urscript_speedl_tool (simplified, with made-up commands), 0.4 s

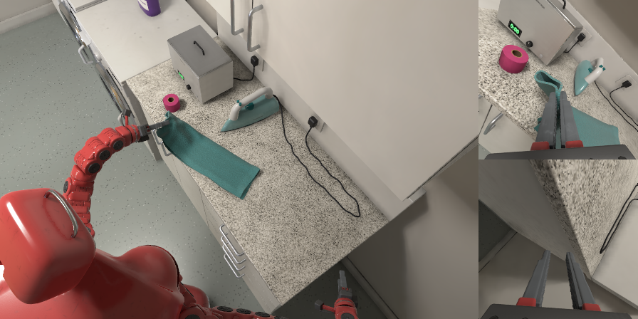R 372 1295 214, 20 66 72, 5 -74 67, 27. L -294 1166 794, 68 42 60, 69 -65 -32, 5. Camera 1290, 0 88 47, 100 0 0

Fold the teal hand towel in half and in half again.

right: speedl(in_tool([0.000, 0.000, 0.000, 0.00, 0.00, 0.00]), a=5)
right: rq_move(169)
left: speedl(in_tool([0.003, 0.086, -0.003, 0.13, -0.09, 0.66]), a=5)
left: rq_move(254)
